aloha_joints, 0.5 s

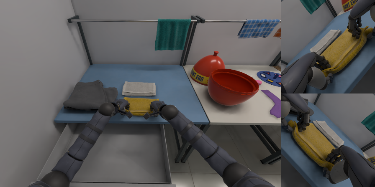R joints 31 20 -42 94 11 -60 32, 611 -81 797, 20 5 -98, 95 24 20, 23, tips 17 35 121, 21 71 124, 4 76 124, -12 76 122, -28 78 109. L joints 25 13 -28 91 14 -59 12, 623 95 796, 20 -7 -98, -93 31 -21, 20, tips 16 -37 120, 21 -70 124, 4 -75 124, -13 -76 122, -28 -78 109. Torso joints 674. Base. Head 0 42. Camera 134 0 1392, 74 0 -67, 0 -100 0
[0.441, 0.231, -0.484, 1.595, 0.252, -1.038, 0.204, 0.21, 0.016, -0.037, 0.120, 0.021, -0.070, 0.124, 0.004, -0.075, 0.124, -0.013, -0.076, 0.122, -0.028, -0.078, 0.109, 0.535, 0.356, -0.741, 1.638, 0.198, -1.052, 0.561, 0.24, 0.017, 0.035, 0.121, 0.021, 0.071, 0.124, 0.004, 0.076, 0.124, -0.012, 0.076, 0.122, -0.028, 0.078, 0.109, 0.674, 0.000, 0.000, 0.000, 0.000, 0.734]

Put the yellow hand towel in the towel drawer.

[0.402, 0.233, -0.476, 1.592, 0.221, -0.916, 0.205, 0.38, 0.015, -0.021, 0.125, 0.021, -0.072, 0.126, 0.004, -0.070, 0.125, -0.013, -0.070, 0.122, -0.028, -0.073, 0.109, 0.498, 0.366, -0.747, 1.638, 0.113, -0.942, 0.607, 0.20, 0.016, 0.033, 0.123, 0.021, 0.065, 0.124, 0.004, 0.069, 0.125, -0.012, 0.065, 0.122, -0.028, 0.066, 0.109, 0.674, 0.000, 0.000, 0.000, -0.001, 0.734]
